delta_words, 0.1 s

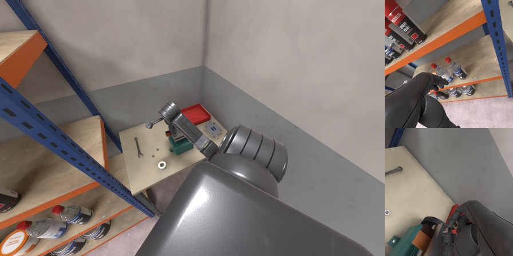R -120 536 509, 19 97 11, -51 0 86, 1, tips 18 33 106, 19 56 109, 6 44 66, -10 40 58, -21 40 53. L -394 573 -69, 0 100 0, 80 0 -60, 96, tips 15 12 123, 21 -106 124, 4 -106 125, -13 -107 122, -28 -104 102. Base. Head -58 47. Camera 715, 0 74 68, 100 0 0

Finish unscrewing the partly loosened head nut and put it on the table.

R up 9 tipaway 0 close 1t500504497i501491496m500500498r500500500l500501498 L right 0 B500500500 E500500
